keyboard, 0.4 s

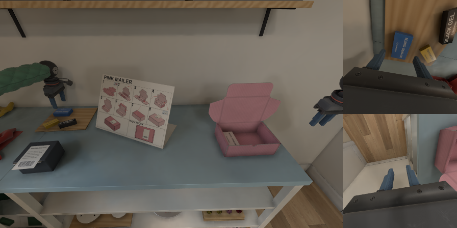R 643 418 518, -1 99 14, -100 0 -6, 34. L -677 476 783, -14 99 0, 3 0 -100, 76. Base. Head -2 35. Camera 565, 0 58 81, 100 0 0

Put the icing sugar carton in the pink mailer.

R> s1 L> a1 f25 s2
